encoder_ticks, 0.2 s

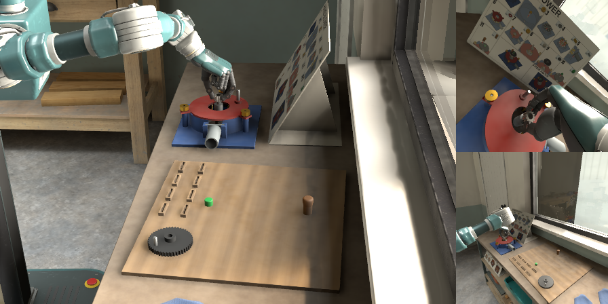R joints 106 10 -110 99 65 -74 101, 549 98 91, -1 1 -100, 100 -9 -1, 14, tips 15 31 124, 24 60 125, 6 60 125, -10 43 56, -22 41 51. Torso joints 601. Base. Camera 620 -1741 906, -2 88 -47, 100 1 -3
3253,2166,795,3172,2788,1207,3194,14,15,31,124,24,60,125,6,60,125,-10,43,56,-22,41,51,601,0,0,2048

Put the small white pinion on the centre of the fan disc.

3248,2165,792,3172,2782,1208,3198,0,17,47,119,22,51,122,6,54,122,-11,43,55,-22,41,51,601,0,0,2048
